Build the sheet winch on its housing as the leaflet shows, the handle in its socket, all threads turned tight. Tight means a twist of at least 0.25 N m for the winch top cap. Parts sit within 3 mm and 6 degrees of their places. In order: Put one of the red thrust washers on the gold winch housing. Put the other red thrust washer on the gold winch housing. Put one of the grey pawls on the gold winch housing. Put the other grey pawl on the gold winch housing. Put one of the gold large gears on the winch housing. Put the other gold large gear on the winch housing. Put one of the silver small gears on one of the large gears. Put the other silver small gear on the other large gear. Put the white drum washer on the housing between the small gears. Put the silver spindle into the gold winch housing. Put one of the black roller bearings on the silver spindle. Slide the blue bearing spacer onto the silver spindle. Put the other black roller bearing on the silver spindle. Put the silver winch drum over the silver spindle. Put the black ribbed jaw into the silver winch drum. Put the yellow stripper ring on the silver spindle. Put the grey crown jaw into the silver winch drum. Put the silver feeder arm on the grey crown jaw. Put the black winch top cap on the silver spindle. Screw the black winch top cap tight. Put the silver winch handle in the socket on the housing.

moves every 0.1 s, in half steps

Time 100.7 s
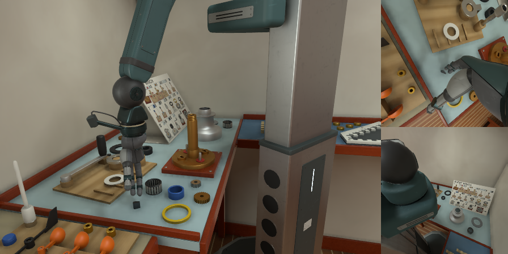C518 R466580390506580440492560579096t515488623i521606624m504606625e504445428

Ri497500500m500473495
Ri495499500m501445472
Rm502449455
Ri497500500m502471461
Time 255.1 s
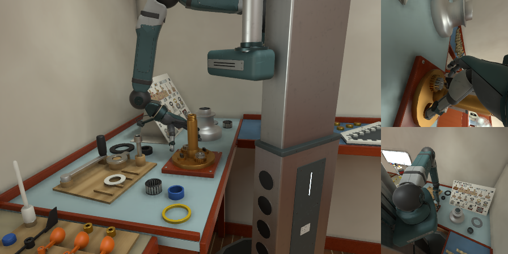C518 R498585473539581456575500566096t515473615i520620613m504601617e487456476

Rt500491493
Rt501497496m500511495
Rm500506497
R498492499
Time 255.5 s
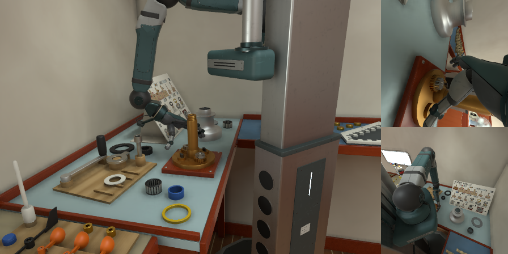C518 R498585473539581456575500566096t515464606i521629607m504629609e487456476

R496476500497498501500
R485462502493496503500t500507508i500488510m500488510
R471454505487492506500t500512510
R452460506478486512500i500487510m500487509
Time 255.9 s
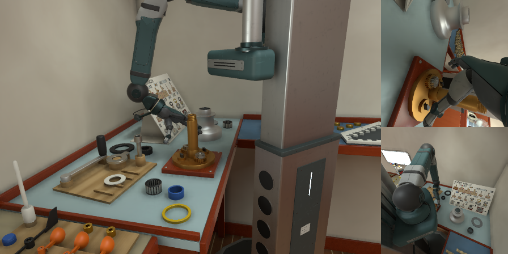C518 R495578473538580453573505568096t516470613i521621615m504622616e489450477

R436476508473480521500t500509505i500486509m500487508
R430490506469474530500i500486507m500488507
R432496503469468535500t500504503i500484506m500488505
R437496499473466540500t500503502i500485503m500488502
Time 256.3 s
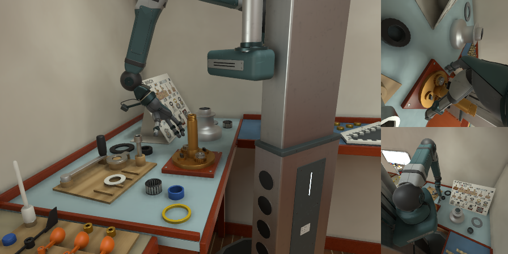C518 R481574473533575443556533576096t516479618i521602625m504607625e491444480

R442498495478466543500t500505503i500492500m500489501
R450496490483466543500t499508504i500501499m500495500
R457496485486466545500t499512505i500500499m500495500
R460496480489466548500t500513503
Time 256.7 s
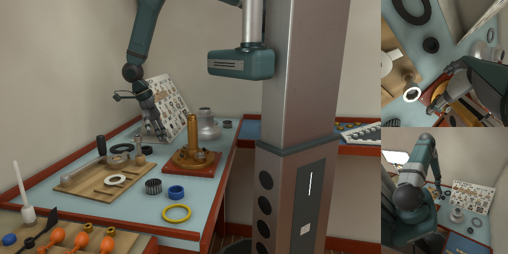C518 R470574472524576440522556580094t515487623i521596626m504597625e494437480

R464494478492466547500t500511502
R466494475494466548500t500505500
R468494471497466547500t499500500
R471494468498468548500t500503501i500497501m500498500
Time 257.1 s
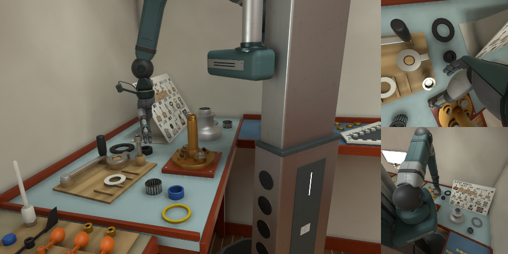C518 R462573466512580441481560578082t515497625i521594625m504594625e497432477

R473496464500468549500t500502500i500501500m499500500
R473496460500468549500t500504500i500498500m500499500
R472496457502470550500t500506500i500496500m500498500
R473500453501470552500t500509501i500493501m500497500
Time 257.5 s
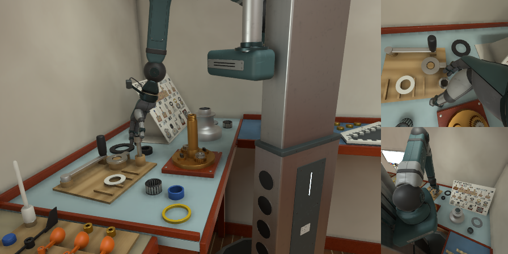C518 R455572458497582443444546569076t515501625i521591626m504593625e498431472

R473502448503470551500t500498500i500503500m500501500
R472506443503470551500t500495499
R470512439503472551500i500505499m500503500
R467522435503472551500
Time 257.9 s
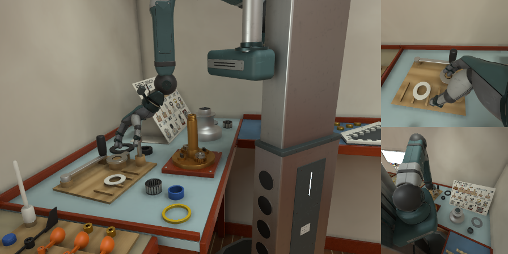C518 R449573447480580443418518554079t515500625i521594626m504594625e494440466

R467534432503474551500
R471544440503480542500
R484546462500488526500
R493536481500494512500
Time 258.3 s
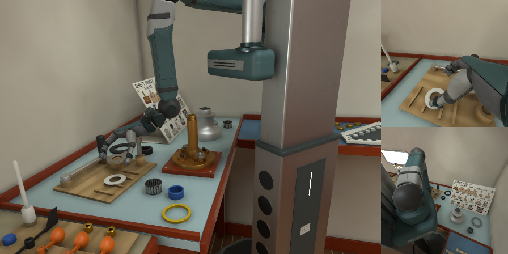C518 R442580436467574441409492541080t515499624i521594625m504594625e490458458

R498518496
R498506499
hold
hold
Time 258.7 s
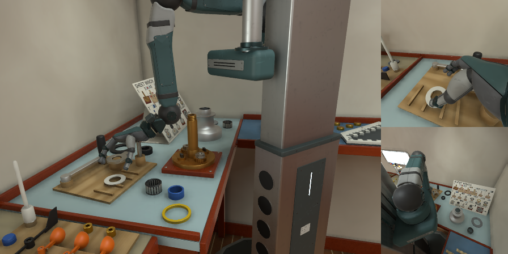C518 R442583435466573440409491541080t515499624i521594625m504594625e489461458

R502512489500498500500
R502526478500496500500
R501536475500494500500
R502538482
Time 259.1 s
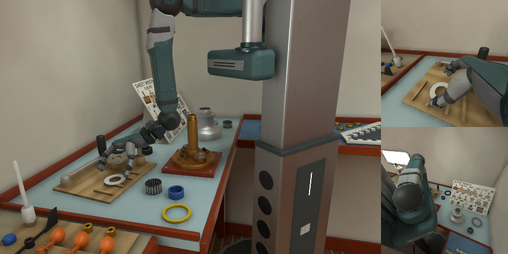C518 R442588431468573440408491538080t515499624i521594625m504594625e489466455

R503536492
R502528497
R501516498
hold
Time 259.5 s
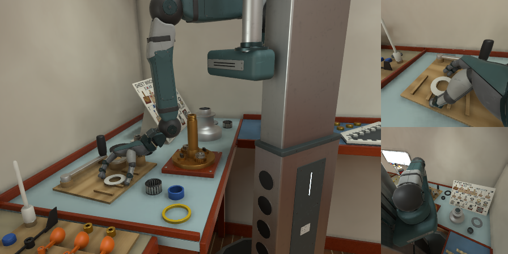C518 R442593430468573439408491537080t515499624i521594625m504594625e489472455

hold
Rt500506500i500490500m500489500
hold
Rt500506500i500496500m500495500
Rt500505500i500497500m500497500
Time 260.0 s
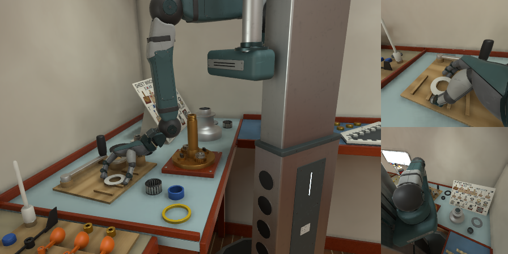C518 R442593430468573439408491537066t515505624i521586625m504585625e489472455

Rt500501500i500499500m500499500
Rt500504500i500496500m500498500
Rt500509500i500494500m500496500
Rt500511500i500493500m500495500
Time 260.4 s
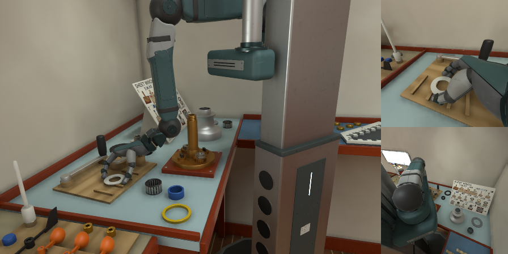C518 R442593430468573439408491537059t516509624i521581625m504585626e489472455

Rt500509500m500495499
Rt500507500i500497500m500493499
Rt499504500i500499500
Rt499503500i500501500m500494500
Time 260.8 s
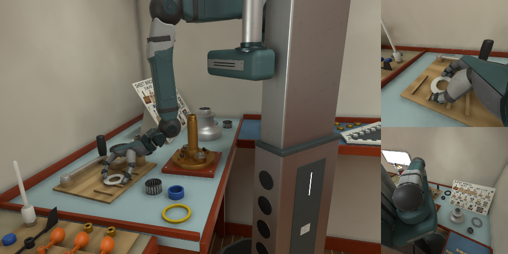C518 R442593430468573439408491537057t516510625i521577625m504585625e489472455

Rt499502500i500502500m500495500
R500494500t499501500i500503500
R500484500
R500470500
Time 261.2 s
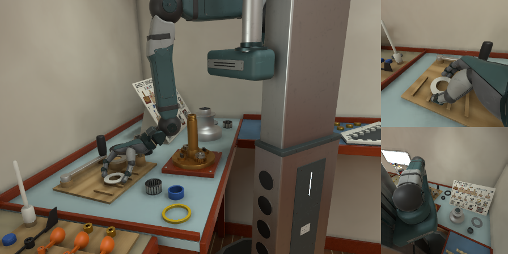C518 R442591430468573439408491537059t515508625i521580625m504584626e489470455

R500460500i500501500
R500448500
R501434498
R501434498
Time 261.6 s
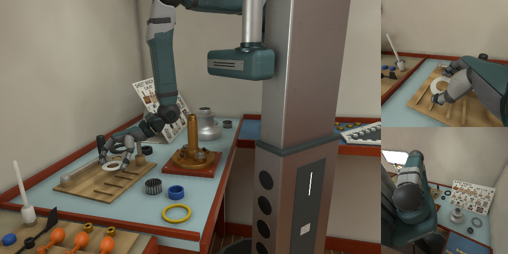C518 R442579430468573439408491538060t515508625i521580625m504584626e490460455

R501450498t500502500
R500472500
hold
Rt500505500
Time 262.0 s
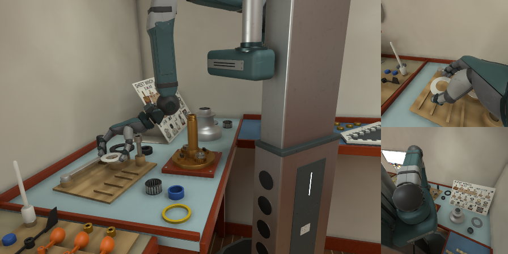C518 R442574430468573439408491538060t515507625i521580625m504584626e492453456

R501500498i500499500
hold
Rt499504500 B497500500
B489500500
Rt499503500i500501500 B478500500
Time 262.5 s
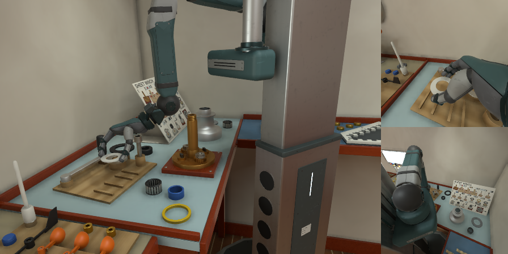C518 R443574429468573439408491537059t515508625i521580625m504584626e493453454

Rt500503500m500497499 B466500500
B456500500
B447500500
B440500499
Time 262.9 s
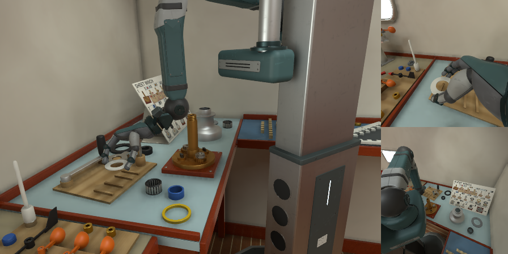C518 R451574414468573439408491537060t515508625i521580625m504584625e501453439

B434500499
Rt500504500 B431500499
B431500500
B433500500
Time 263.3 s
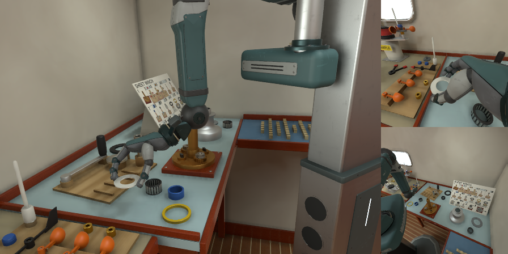C518 R465574389468573439408491538060t515508625i521580625m504584625e515453414

B437500500
B442500500
B450500500
B460500500
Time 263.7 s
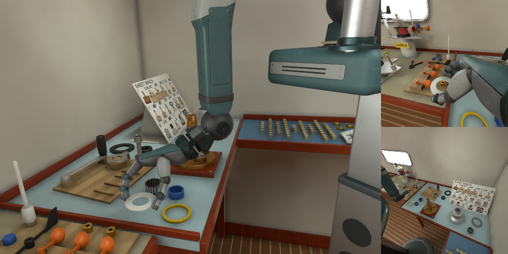C518 R477574368468573439408491538060t515508625i521580625m504584625e527453393

B471500499
B482500499
hold
hold
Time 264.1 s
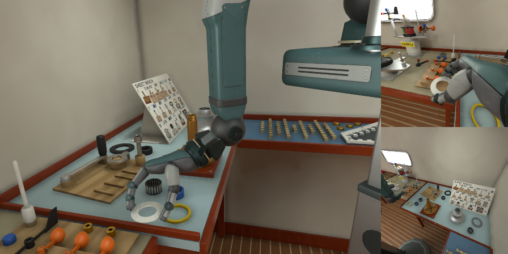C518 R481574360468573440408491538060t515508625i521580625m504584625e531453386

hold
hold
hold
R498496515500504500500
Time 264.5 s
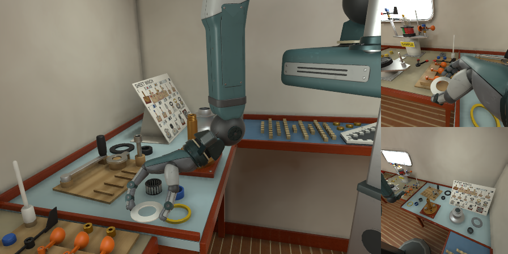C518 R481574361468573439408491538060t515508625i521580625m504584625e531453386

R495494539499508502500
R492488570499514502500
R490484597501520503500
R492480615500524504500
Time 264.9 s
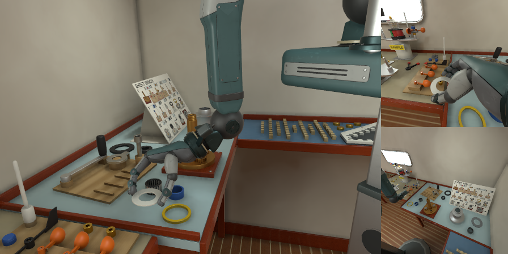C518 R479572374462572443412490546060t515508625i521580625m504584625e529451394

R497476623500526504500
R505472625500528504500
R509468626501528503500
R515464624501528503500
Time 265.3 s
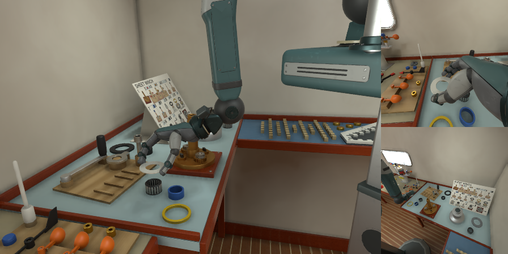C518 R479566399449571451423488562060t515508625i521580625m504584625e529446409

R520462620501528503500
R528458618501528503500
R534454617501528503500
R538452613502528501500
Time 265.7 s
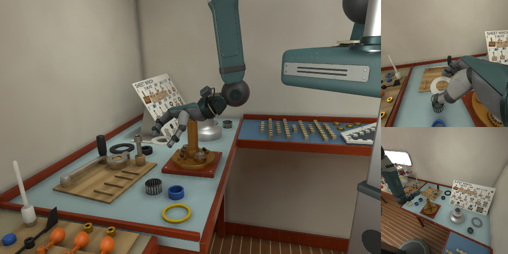C518 R484557424439570462437487576060t515508625i521580625m504584625e533439424

R542450611500528500500
R550452609499528497500
R557456606500528496500
R560472601499528494500t499503500
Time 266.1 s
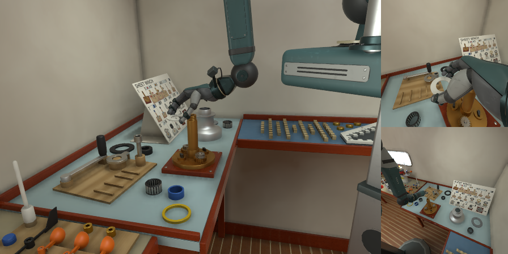C518 R494548446434571474453488587060t515508625i521580625m504584625e543428437

R559488591497526493500
R546506563499518494500
R529516537499510497500
R513514517
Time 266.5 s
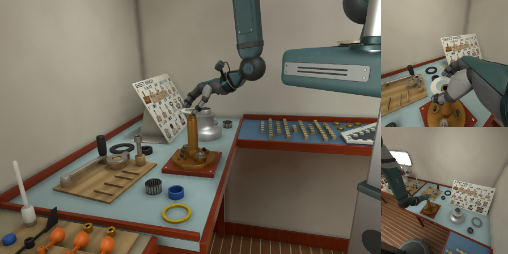C518 R504548460433572482465490593060t515508625i521580625m504584625e548426445

R505506508500502500500t500504500
hold
hold
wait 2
R499500502
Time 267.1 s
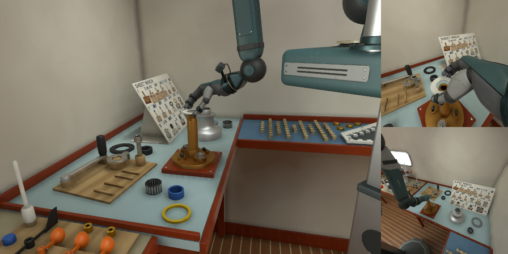C518 R504548461433573483466490593060t515508625i521580625m504584625e548427446

hold
hold
Rt500503500
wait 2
R501514503
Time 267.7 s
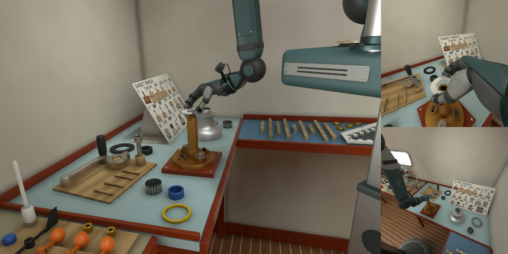C518 R504549461433573483466490593060t515508625i521580625m504584625e548427446

R501528506501502498500
R501534506
R501530503500500500500
R500522500
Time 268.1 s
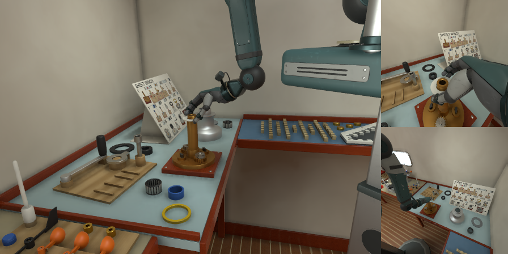C518 R504555462434573484466490594060t515508625i521580625m504584625e545433448

R500514500
hold
R502502501
hold
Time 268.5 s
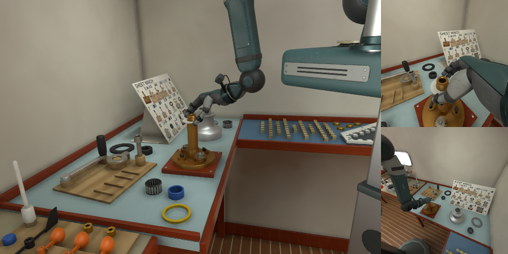C518 R504557462434573484466490594060t515508625i521580625m504584625e544435449

hold
R500516500
R500534500
R500550500
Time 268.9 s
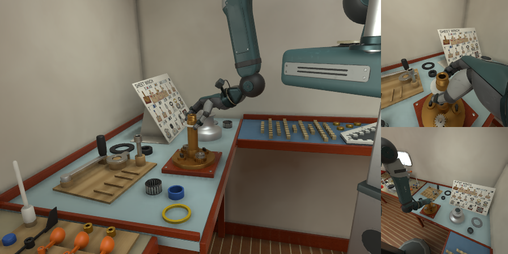C518 R504561462433573484466490594060t515508625i521580625m504584625e543439450

R500560500
R502564501
R502564501t500504500
R502558501
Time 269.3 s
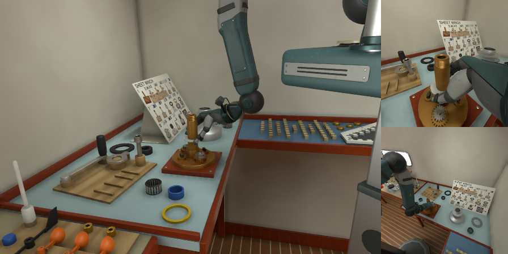C518 R504574462434573484466490594060t515508625i521580625m504584625e538453452

R503548499
R502534501
R500524500
R502514501t500503500
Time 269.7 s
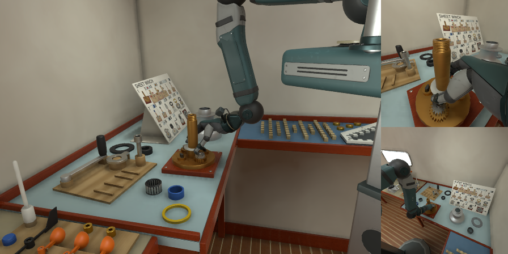C518 R504581462433573484466490594060t516508625i521580625m504584625e536461453

hold
Rt498503500m500497500
hold
Rt498502500m500498500
R500502500t499501500m500499500
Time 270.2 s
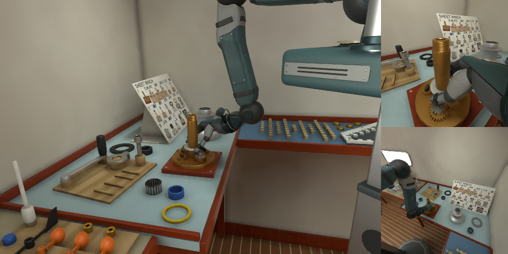C518 R504581462433573484466490594060t517508625i521580625m505584625e536461454

Rt500499500i500501500m500501500
Rt500496500i500504500m500503500
Rt500495500i500506500m500506500
Rt498492500i500510500m499508500
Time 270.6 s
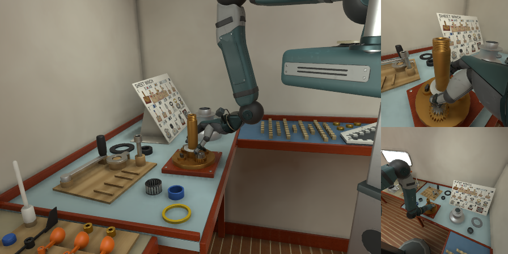C518 R504581462433573484466490594068t518504625i521585626m505588625e536461454

Rm499508501
Rt497494499m499507500
R500498500t496497499m499504500
R498486499
